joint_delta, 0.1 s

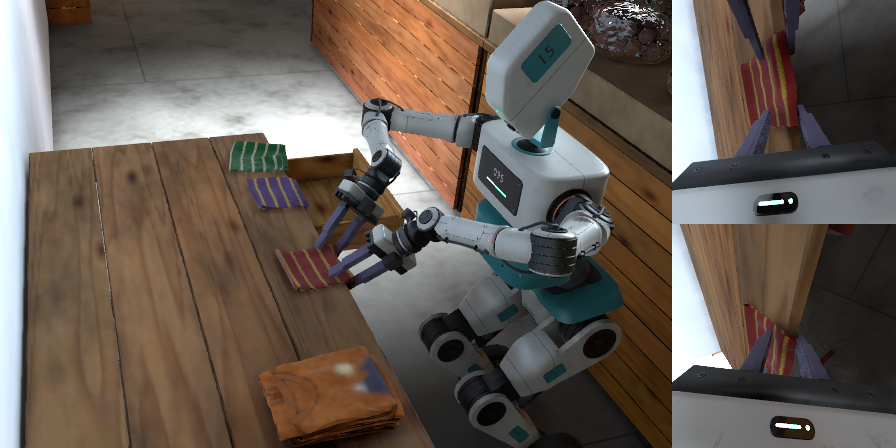R joints 90 37 -88 114 -130 63 -12, 566 -35 803, 67 34 -67, -70 -1 -71, 44. L joints 115 41 -118 118 -125 45 -1, 565 84 803, 67 -32 -67, -71 -1 -70, 49. Torso joints 142. Base. Camera 1077 1447 1864, -29 -80 -53, -95 30 6

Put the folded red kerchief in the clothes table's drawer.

R506502505509507509502487 L509500505511506514506479 B500500500
